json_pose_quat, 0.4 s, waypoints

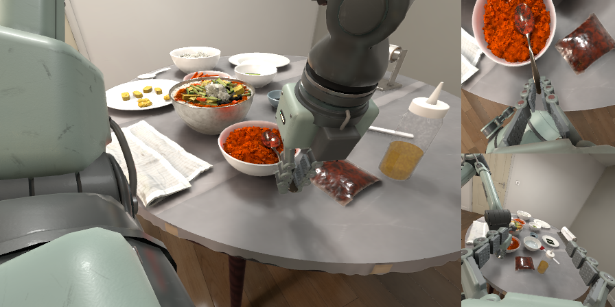R 389 16 333, 38 92 -7, 92 -36 15, 116. L 351 222 65, 15 25 -96, 86 -51 0, 9. Camera 121 70 304, 49 65 -58, 80 -60 0
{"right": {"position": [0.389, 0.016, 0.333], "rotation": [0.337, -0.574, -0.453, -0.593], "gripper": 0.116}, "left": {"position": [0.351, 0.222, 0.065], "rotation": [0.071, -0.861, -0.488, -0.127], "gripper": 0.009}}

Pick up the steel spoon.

{"left": {"position": [0.350, 0.220, 0.074], "rotation": [0.065, -0.861, -0.493, -0.110], "gripper": 0.000}}
